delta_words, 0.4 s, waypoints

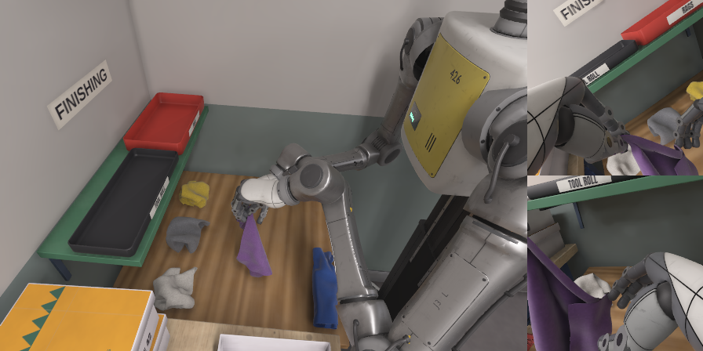R -14 703 597, -14 71 -69, -99 -6 14, 46, tips 13 20 134, 25 83 135, 7 80 135, -11 79 132. L -19 572 510, -25 96 14, 94 27 -19, 0, tips 18 -45 135, 27 -54 136, 6 -51 136, -11 -52 131. Base. Camera 885, 3 66 75, 100 -4 0

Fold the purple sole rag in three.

R right 1 away 9 tipaway 0 close 1t500501500i500499500m500502501r500503500 L right 0 tipaway 0t502480492i496511495m499505497r500500500 B500500500
